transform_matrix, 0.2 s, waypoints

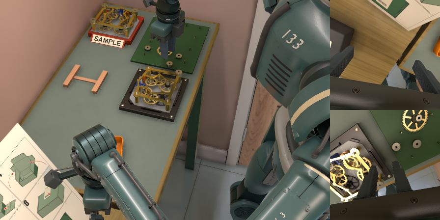R 338 -359 94, -2 0 -100, -54 -84 1, 29. L 456 205 137, 0 0 -100, 0 -100 0, 110. Base. Camera 331 665 940, 1 -68 -73, -100 -3 1
right matrix: 0.845 -0.535 -0.016 0.338 -0.535 -0.845 0.003 -0.359 -0.015 0.006 -1.000 0.094; gripper: 0.029
left matrix: 1.000 0.000 0.000 0.456 0.000 -1.000 0.000 0.205 0.000 0.000 -1.000 0.137; gripper: 0.110
base: 0.000 0.000 0.000

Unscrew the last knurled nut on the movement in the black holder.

right matrix: 0.546 -0.837 -0.023 0.315 -0.837 -0.547 0.003 -0.325 -0.015 0.018 -1.000 0.094
